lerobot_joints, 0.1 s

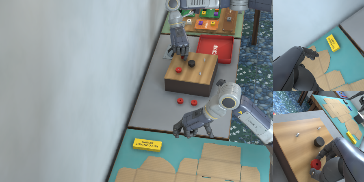R joints 23 83 -75 35 110 -98 -97, 586 -170 98, 1 0 -100, -36 93 0, 12, tips 18 28 124, 16 66 126, 7 45 63, -10 43 56, -22 41 51. L joints 60 56 -43 102 47 -98 8, 501 358 163, 0 0 -100, -100 0 0, 96, tips 15 12 123, 23 -106 124, 6 -106 125, -10 -40 66, -21 -39 60. Torso joints 511. Base. Camera 424 1342 1288, 19 -71 -67, -98 -17 -10
{"right_j1.pos": 23.1, "right_j2.pos": 82.7, "right_j3.pos": -75.1, "right_j4.pos": 34.8, "right_j5.pos": 110.2, "right_j6.pos": -97.8, "right_j7.pos": -97.4, "right_grip.pos": 12, "right_thumb_x.pos": 18.1, "right_thumb_y.pos": 28.3, "right_thumb_z.pos": 124.2, "right_index_x.pos": 15.5, "right_index_y.pos": 65.8, "right_index_z.pos": 125.9, "right_middle_x.pos": 6.6, "right_middle_y.pos": 44.6, "right_middle_z.pos": 62.8, "right_ring_x.pos": -9.6, "right_ring_y.pos": 42.5, "right_ring_z.pos": 56.1, "right_little_x.pos": -21.8, "right_little_y.pos": 41.4, "right_little_z.pos": 50.8, "left_j1.pos": 60.5, "left_j2.pos": 56.0, "left_j3.pos": -43.4, "left_j4.pos": 101.8, "left_j5.pos": 46.8, "left_j6.pos": -98.1, "left_j7.pos": 7.7, "left_grip.pos": 100, "left_thumb_x.pos": 15.1, "left_thumb_y.pos": 12.3, "left_thumb_z.pos": 123.0, "left_index_x.pos": 23.2, "left_index_y.pos": -105.5, "left_index_z.pos": 124.3, "left_middle_x.pos": 5.9, "left_middle_y.pos": -106.2, "left_middle_z.pos": 125.3, "left_ring_x.pos": -10.3, "left_ring_y.pos": -39.9, "left_ring_z.pos": 66.3, "left_little_x.pos": -21.3, "left_little_y.pos": -38.9, "left_little_z.pos": 60.0, "t1.pos": 511.3, "forward.pos": 0.0, "left.pos": 0.0, "turn_left.pos": 0.0}

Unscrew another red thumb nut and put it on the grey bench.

{"right_j1.pos": 21.3, "right_j2.pos": 83.6, "right_j3.pos": -76.8, "right_j4.pos": 31.7, "right_j5.pos": 111.8, "right_j6.pos": -99.5, "right_j7.pos": -100.5, "right_grip.pos": 15, "right_thumb_x.pos": 17.1, "right_thumb_y.pos": 25.3, "right_thumb_z.pos": 124.2, "right_index_x.pos": 15.5, "right_index_y.pos": 67.8, "right_index_z.pos": 125.9, "right_middle_x.pos": 6.6, "right_middle_y.pos": 44.6, "right_middle_z.pos": 63.4, "right_ring_x.pos": -10.1, "right_ring_y.pos": 41.6, "right_ring_z.pos": 57.0, "right_little_x.pos": -21.4, "right_little_y.pos": 41.4, "right_little_z.pos": 50.8, "left_j1.pos": 60.5, "left_j2.pos": 55.9, "left_j3.pos": -43.4, "left_j4.pos": 101.9, "left_j5.pos": 46.8, "left_j6.pos": -98.1, "left_j7.pos": 7.7, "left_grip.pos": 100, "left_thumb_x.pos": 15.1, "left_thumb_y.pos": 12.0, "left_thumb_z.pos": 123.1, "left_index_x.pos": 23.3, "left_index_y.pos": -105.6, "left_index_z.pos": 124.3, "left_middle_x.pos": 6.0, "left_middle_y.pos": -106.2, "left_middle_z.pos": 125.3, "left_ring_x.pos": -10.4, "left_ring_y.pos": -39.9, "left_ring_z.pos": 66.7, "left_little_x.pos": -21.7, "left_little_y.pos": -38.7, "left_little_z.pos": 60.2, "t1.pos": 511.9, "forward.pos": 0.0, "left.pos": 0.0, "turn_left.pos": 0.0}
